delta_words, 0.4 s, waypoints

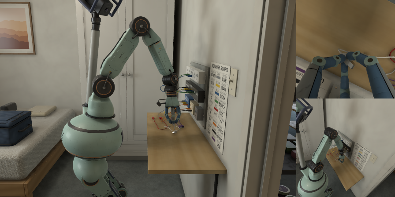R 154 436 1264, 8 98 -17, 9 17 98, 8, tips 0 -9 144, 12 3 146, -14 5 146. Base. Camera 1344, 0 23 97, 100 -1 0

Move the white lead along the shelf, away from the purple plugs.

R left 11 down 3 near 9 tipaway 1 cw 20 tipleft 3 close 8t500499500i482500491m517497492 B500500500
